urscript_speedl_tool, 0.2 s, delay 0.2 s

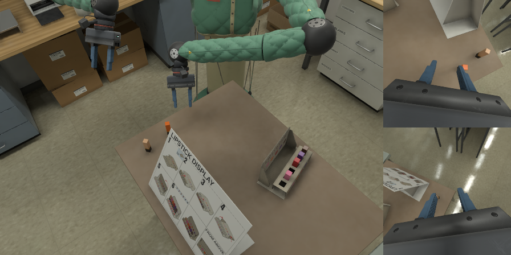R -372 677 787, -20 77 -61, -95 0 32, 50. L -109 920 798, 0 79 -61, -100 0 0, 50. Base. Camera 1931, -6 80 59, 100 8 0

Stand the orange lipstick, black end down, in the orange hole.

speedl(in_tool([0.000, 0.001, 0.001, 0.00, 0.00, 0.00]), a=5) # right
rq_move(139) # right
speedl(in_tool([-0.058, 0.134, 0.109, 0.13, -0.02, -0.20]), a=5) # left
rq_move(139) # left
set_base([0.000, 0.000, 0.00])
